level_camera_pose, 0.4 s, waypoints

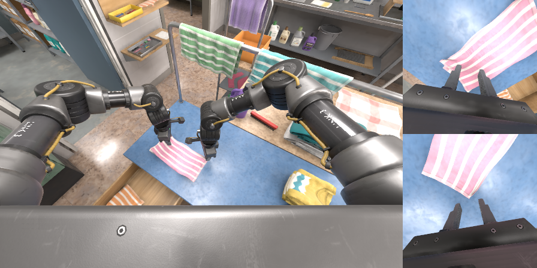R 27 694 313, -2 100 -1, -22 1 98, 40. L -165 679 391, 4 100 3, 5 2 -100, 40. Base. Head 0 58. Camera 1626, 0 85 53, 100 0 0
R507674328498600499478501598040 L459670348504600503505502400040 B500500500 E500500

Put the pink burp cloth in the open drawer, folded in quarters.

R505679327491599494437499578040 L468670325508599511551505414040
